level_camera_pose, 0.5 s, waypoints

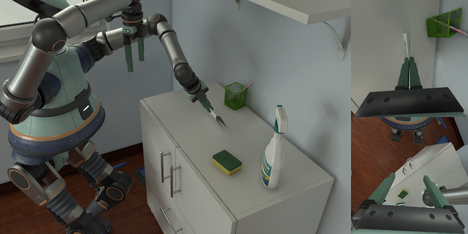R -140 504 1079, 0 100 0, 33 0 94, 80. L 134 766 1190, 49 84 23, 76 -54 36, 2. Camera 846, 0 56 83, 100 1 0
R465626520500600500533500594080 L534691547549584523576446536002

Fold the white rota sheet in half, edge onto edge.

L534699547572560535554420525006
